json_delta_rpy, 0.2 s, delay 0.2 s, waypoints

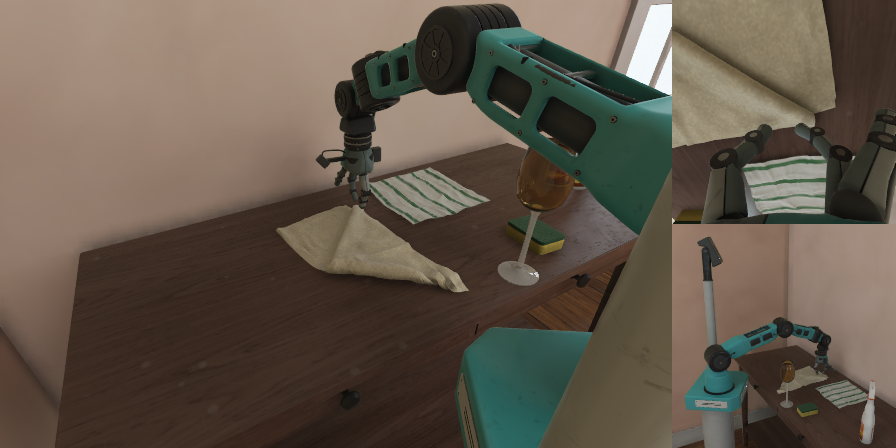R 570 344 51, -3 -1 -100, 89 45 -3, 23, tips 0 -20 122, 19 86 108, 0 18 123, -19 86 108. Camera -189 307 452, 85 10 -52, 10 -99 -3

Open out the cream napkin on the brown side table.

{"arm": {"position": {"x": 0.2, "y": 0.5, "z": -1.8}, "rotation": {"roll": 0.0, "pitch": 0.0, "yaw": 0.1}, "thumb": {"thumb_x": 0.0, "thumb_y": 0.1, "thumb_z": -0.2}, "index": {"index_x": 0.0, "index_y": 0.3, "index_z": -0.3}, "middle": {"middle_x": 0.0, "middle_y": -0.1, "middle_z": 0.1}, "ring": {"ring_x": 0.0, "ring_y": 0.3, "ring_z": -0.3}}}
